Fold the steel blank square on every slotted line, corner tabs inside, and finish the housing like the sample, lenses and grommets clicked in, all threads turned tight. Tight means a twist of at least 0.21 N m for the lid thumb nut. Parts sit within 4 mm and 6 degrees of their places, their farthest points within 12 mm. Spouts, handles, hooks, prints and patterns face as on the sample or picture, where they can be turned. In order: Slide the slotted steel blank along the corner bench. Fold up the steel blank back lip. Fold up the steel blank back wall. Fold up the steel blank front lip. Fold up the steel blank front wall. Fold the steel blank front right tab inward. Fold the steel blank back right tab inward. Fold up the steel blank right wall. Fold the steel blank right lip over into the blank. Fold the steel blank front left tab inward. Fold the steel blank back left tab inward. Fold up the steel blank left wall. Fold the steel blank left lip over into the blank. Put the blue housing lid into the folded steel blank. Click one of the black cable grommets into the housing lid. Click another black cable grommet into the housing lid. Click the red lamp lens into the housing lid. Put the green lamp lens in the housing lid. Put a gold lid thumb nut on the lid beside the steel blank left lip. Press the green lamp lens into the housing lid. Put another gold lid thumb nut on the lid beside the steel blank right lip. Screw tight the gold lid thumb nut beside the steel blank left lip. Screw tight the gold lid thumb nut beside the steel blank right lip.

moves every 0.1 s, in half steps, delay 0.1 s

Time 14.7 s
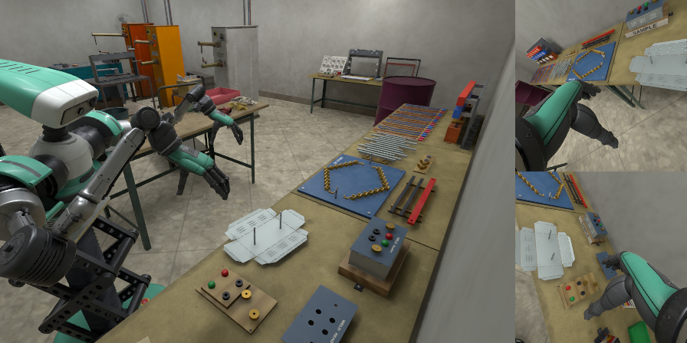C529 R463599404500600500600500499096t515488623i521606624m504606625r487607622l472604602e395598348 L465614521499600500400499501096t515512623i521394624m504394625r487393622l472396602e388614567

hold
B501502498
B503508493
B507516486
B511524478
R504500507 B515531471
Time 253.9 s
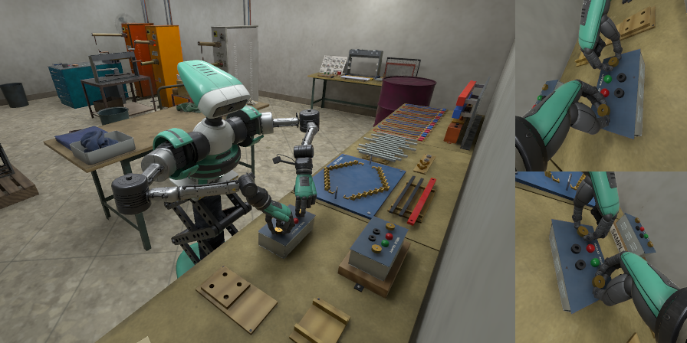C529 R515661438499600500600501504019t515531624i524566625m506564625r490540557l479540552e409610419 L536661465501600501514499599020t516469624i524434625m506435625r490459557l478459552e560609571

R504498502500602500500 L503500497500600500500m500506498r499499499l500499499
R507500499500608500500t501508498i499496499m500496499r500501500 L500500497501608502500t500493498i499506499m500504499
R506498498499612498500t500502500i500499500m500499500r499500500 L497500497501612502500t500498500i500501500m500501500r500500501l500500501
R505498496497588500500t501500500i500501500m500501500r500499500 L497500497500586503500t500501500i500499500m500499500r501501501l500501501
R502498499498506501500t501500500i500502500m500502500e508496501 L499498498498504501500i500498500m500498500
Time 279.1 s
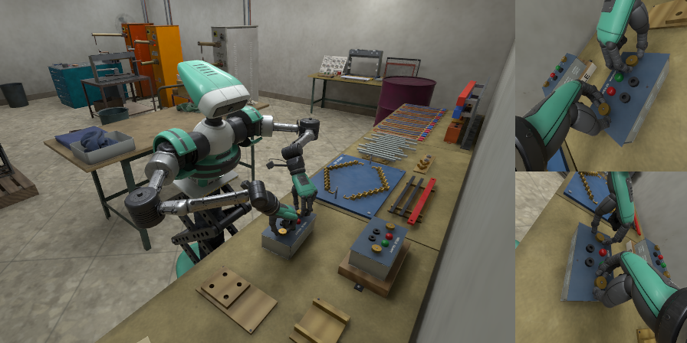C529 R518661437499600500578501562024t516530623i524569625m506570625r491540559l479539553e417622419 L537661466499600500451500587027t517472624i523429625m506430625r491460559l479460554e560618568

R504502502502388499500 L502500496500384500500e472494398
R503502503500400500500m500501500 L500500497502398499500t499502500r500500502l500500501
R503500503499440498500 L499500498502440499500i500501500
Rt498502500 L498500501503478500500t500502500r500500501
L498500501t500502500i501500500r500500502l500500502
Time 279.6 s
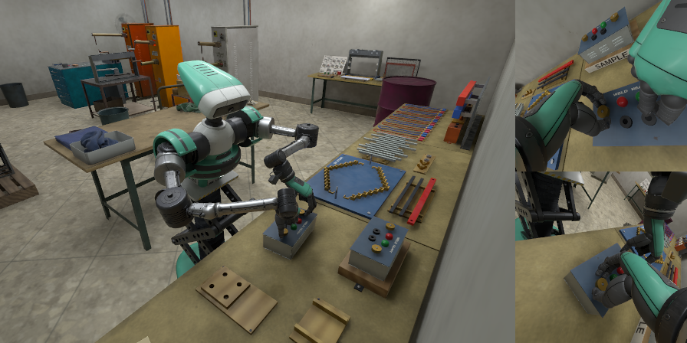C529 R518662437500600501514499599025t516529623i524569625m506570625r491540559l479539553e438624422 L537661464500600500404500528028t517474624i523431625m506430625r491460561l479460555e554618547

Rt498503500 L498500501500500500500t499502500i501499500m500499500l501501502
L500500500r499500503l501501503
Li500499500l500500502
R503498500 Lt499501500r500500502l500500502
R509498498t498503499 L503500500t499501501r500500502
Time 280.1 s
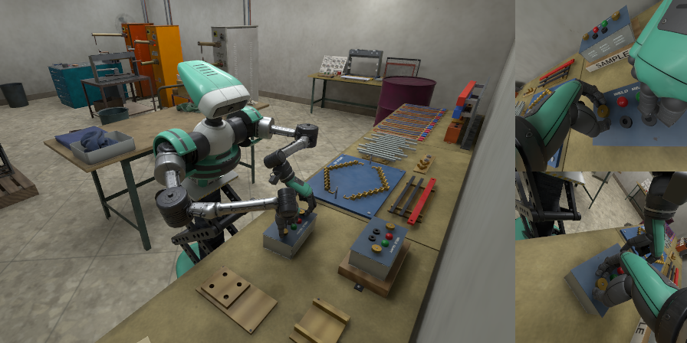C529 R518661437500600500514500599025t515529623i524569625m506570625r491540559l479539553e438624422 L537661465500600500404500527031t516476624i524430625m507430625r490460564l479461558e554618547

R514500498t499497500i499497500m500496500r499500507l500500506 L504500502t499498501i500503500m500504500l500500501
R510500499t500496501i499496500m500495500 Lt500496500i500504500m500505500
Rm500495500 Lt500495500i500504500m500505500
Rt501502500i499500500m500500499 Lt500499500i499500500m500501500
Rt501508498i500498499m500499498r500501498l501500498 Lt500495499i500501500m500501499
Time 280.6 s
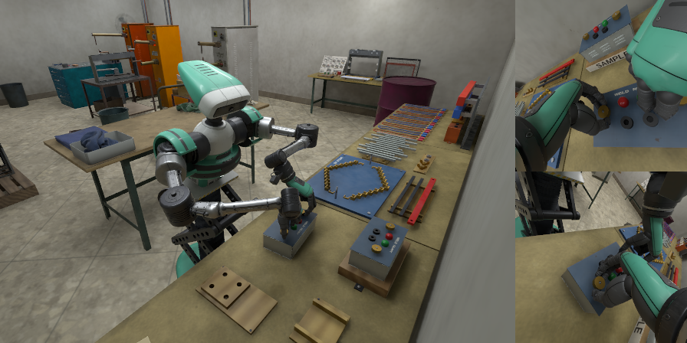C529 R520661437500600500514500599025t515526624i524566625m506566625r490540566l478539559e440624422 L538661465500600500404500527024t515473625i524434625m506435625r490460566l478461559e554618547

Rt501513497i500496499m500496498r500500497 Lt501490497i499503499m500503498r500500497l501499498
Rt501512497i500495499l501500497 Lt501486496i499506498m499505498
R500498500i499494499m500494499r500500497 Lr500500497l501499497
R500498500500512500500i499493498r500500497l501500498 L500498500500514500500t501487497i500505499m500506499r500500497
R499500498500552500500t501511497m500493498l500500498e449496485 L500498500500554500500m500506498l500500498
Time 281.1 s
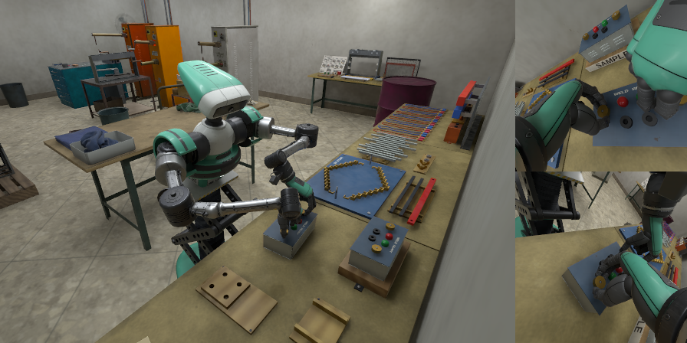C529 R520661436500600500515500599020t515531623i524566625m506566625r490540562l479539556e440624422 L537661465500600500404500528021t515471624i523435625m506435624r490460563l479460557e554618547

R497500497500592500500r500501497l500500498 L498498504500592500500r500500497l500500498
R496498498500610500500 L497500505500608500500i499506499l500500498e526500593
R496500498500610500500r500501497l500501498 L497500505500610500500t499489497i499507498r500499497l500499498
R497500500500606500500 L499500506500608500500
R498500501499604498500 L501500504500606500500i499508498r500499498l500499498
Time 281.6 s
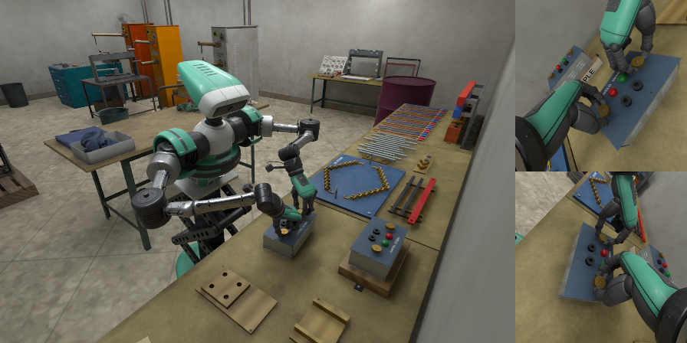C529 R520662436499600500583501556020t515531623i524565625m507565625r490541558l478540553e421622419 L537661465500600501456499590019t516469624i524433625m506436625r490459558l478459553e559618565

R500500503499602498500r500501499l500501499e462478498 L504500505498604501500
R500500503500602500500 L504500505498602501500
R501500502500602500500 L504500502500602500500t499491497r500499499l500499499e497516481
R503500500500604500500t502510497m499495498r500501499 L503502497500606500500t499493498l500500499
R504500499499608498500t501505499i499497499m500498499 L500502497501610502500t500497499i499504499m500502499
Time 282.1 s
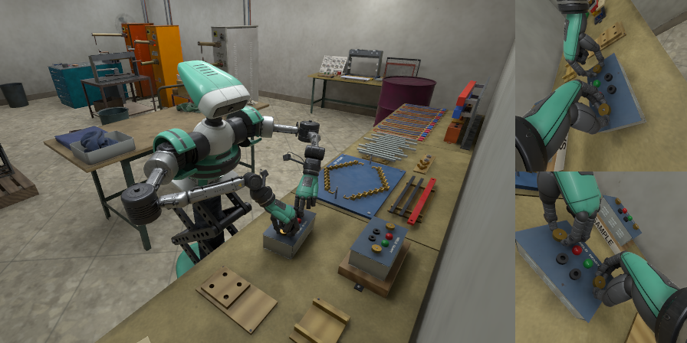C529 R520662437499600500595501469020t515531624i524565625m507565625r490542557l478541552e415618418 L538661466501600500546499589019t516468624i524433626m506436625r490458557l478458551e560622570

R506500498499608498500t499500500i500501500m500501500r500499500 L500500497501610502500t501500500i500499500m500499500r500501501l500501501
R505498496500548500500t500499500m501502500r500499501 L500500500501548502500t500501500l500500501e491500461
R502498499500462500500i500502500m500503500e469494497 L500498500500460500500t500501500i500498500m500498500
R497498503500406500500t501499499i500503500m500503500 L499496506500406500500t500502500i500498500m500497500
R495496504500392500500m500503500 L497494505498394501500t500503500i500497500m500496500
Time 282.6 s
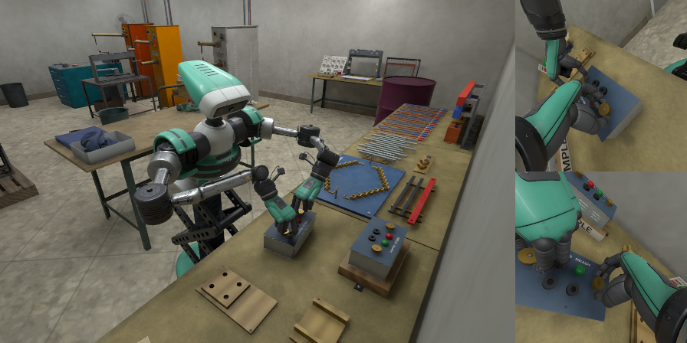C529 R520661436499600500581500441025t515527624i524567625m507567624r490541557l478541552e423618419 L538661465501600501571499570023t516470624i524430626m506434625r490459557l478459552e558623560

R497496500500394500500t500499500i500501500 L498496504498394501500
R499496496502398499500 L498498501498398501500t500502500
R499498496503398497500 L496500501498400501500t499503500i500501499r500500503l500500501e499506506
R500496497503398497500 L494498499498398501500t499503501i500502500r500501504l501503503
R500498497503396497500 L496498498500394500500t499503501m500499501l501501503
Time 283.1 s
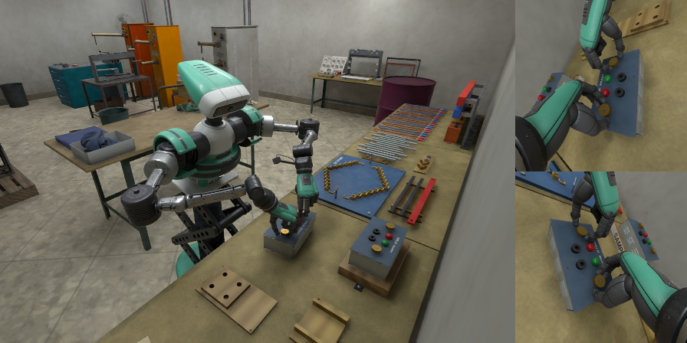C529 R520661436499600499595501530029t515527624i524570625m507570625r490541557l478541552e414620419 L537661466500600500486500599030t516474624i524429625m506430625r490459559l478459553e560620572

R503500497502392499500m500499500e572512505 L499500496500390500500t500502500r499499504
R504502499502388499500t500500501i499499501m500501501r500499509l501498508 L498502494500386500500t500497500i500503500m500502501r500500505l501501505
R503500500500386500500t500503501i499501501 L501502494500384500500t500494500i500506500m500505500
R501502502500394500500t500501500 L500500497503392500500t500495500i500506500m500506500l500501503e468492402
R501500502500432500500t500504499i500497499m499496499r500500501l500500501 L499500498503430500500t500497499i499501499m500501499
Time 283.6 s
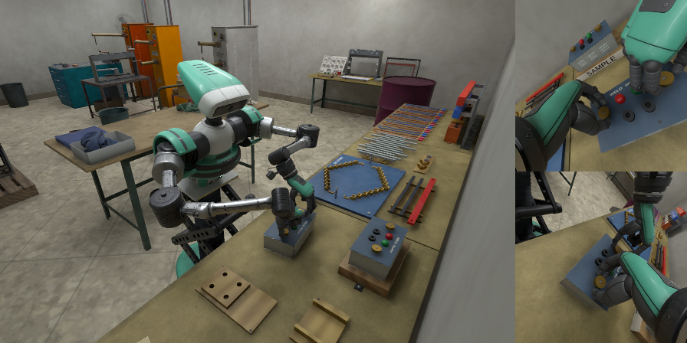C529 R520661436500600500528500596028t515528625i523570626m507571625r490540565l479539559e433623421 L537661465499600499409500542026t515474625i524434626m506433626r490460566l479461559e556621554

R501500502500480500500t500502500i500496500m500497500r500500501l500500501 L500498500502480499500t501493498i499501499m500501499r500500499l500499499e492482478
R499500498498540501500t500499500i500495500m500495500e460496486 L498500501502540499500t501489497i499503499m500503498r500500497l501500497e514480533
R497500497498586501500m500496500 L498500501502588499500l501499497
R496500498498610501500t500504499i500498499m500498499r500500499l500500499 L498500504503612500500r500500497
R496500498499614498500t501510497i499496498m500496498r500500497l500500497 L499500506500616500500t500491497i500505498m500505498r500500497l500500498
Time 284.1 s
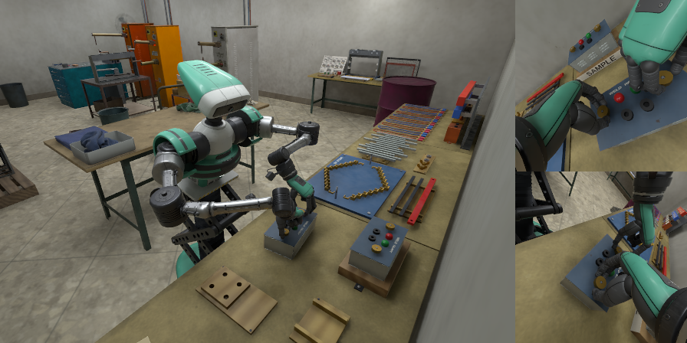C529 R520661436499600500546500589024t515528624i524565626m507568626r490540566l479539560e434622421 L537661465500600500419500559021t516470624i523435625m506434625r491460563l479461556e556617553

R497500497499612498500t501514496i499495498m499494497l501500497e411482491 L499500506500612500500t499491497m500506498l500500498
R497500500499608498500t501510497r500500497 L501500507500608500500t498490497i499508498m500507498r500500497l500500498
R498500501499604498500m499492498r500500497l501501498 L502500506500604500500t498491498m500508498l500499498
R500500500500600497500t500508498i499494499r500500497l500500498 L505500503500602500500r500499497l500499498
R500500500499600498500r500500497l500500498e500502500 L507500502500602500500t497492498i498510498l500499498
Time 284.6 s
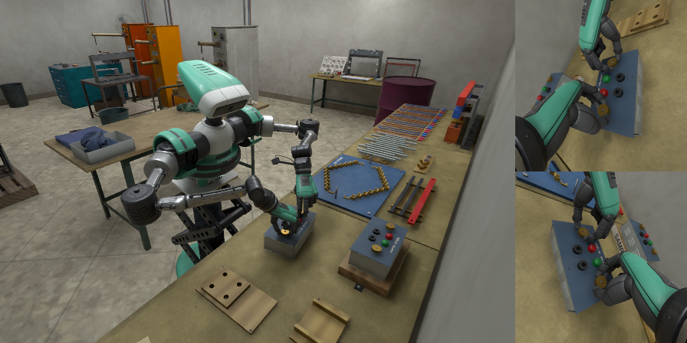C529 R520661437499600500599501514019t516533623i524565625m506569625r490540562l479540556e414619419 L537661466501600501504499600020t517468623i524434625m506433625r491460559l479460553e560620571

R502500499499604498500i499494498r500500497l500500498 L506502501498604501500
R503500497499608498500t500505499i500496499m500495499r500500499 L504502499501606502500t498495498i499506498m500505498
R503500495498610501500t500501500i500499500m500499500r500500501l500500501 L503502497501612502500t500499500i500501500m500501500r500500501l500500501
R502500493498578501500t499500500i500501500m500501500 L502500499500582500500t501501500i500499500m500499500
R500500497497496500500t499499499i499502500m500502500 L502500499498498501500t501501500i500498500m500499500e501496504
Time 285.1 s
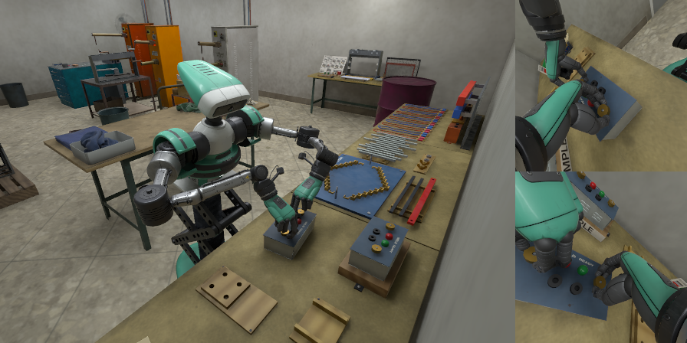C529 R521661437499600501571501429021t517531624i524566625m506568625r491540560l479540555e423620419 L538661465500600500583500556021t517469624i524433626m506433626r491459558l478459552e558625560

R497498500500426500500t499500499i500503500m500504500 L501498502500424500500t500502500i500498500m500498500e516486562
R494496502500396500500t500500499i500503500 L501494504500396500500t500503500i500498500m500498500
R496496501502394499500i500502500 L498496504498394501500i500499500m500498500
R499496498500396497500m500499500e469498500 L497496503497398503500i500499499
R500496497500398497500m500498500 L497498503500400503500
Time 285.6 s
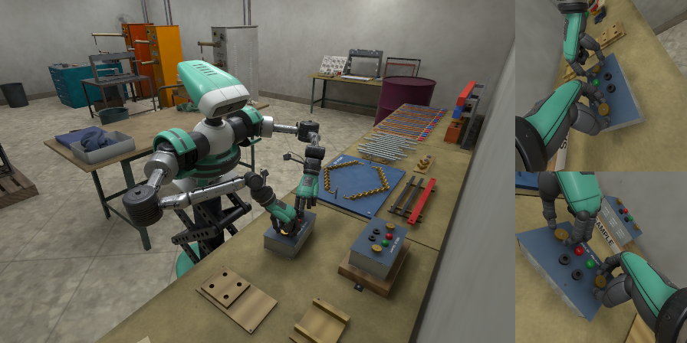C529 R520661437498600500599502488027t516529623i524570625m506572625r491540561l479540555e415620419 L538661466501600501529499596028t517472624i524429626m506430626r491459558l478459553e560622570

R499496496500398497500r500500501 L496498501500396503500e499492490
R500496497503394497500t499498501r500500502l500500502 L496498498500392500500
R503500497503390497500t499497501 L496500495500388500500
R504502499502388499500r500500502 L499500493500386500500t499503500i499501500r500500502l500500502
R503502500502388499500 L501502494500384500500r500501504e476492403
